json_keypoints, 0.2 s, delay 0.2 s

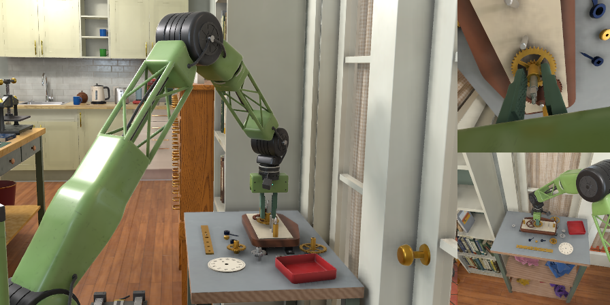R 864 93 61, 0 0 -100, -77 64 0, 23. Base. Camera -353 -889 526, 72 68 -16, 69 -72 1
{"arm": {"points": [864.1, 92.7, 181.1, 880.9, 78.8, 61.1, 847.8, 106.6, 61.1]}, "base": [0.0, 0.0, 0.000]}

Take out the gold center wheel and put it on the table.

{"arm": {"points": [864.2, 92.7, 181.0, 875.2, 83.6, 61.0, 853.5, 101.8, 61.0]}}
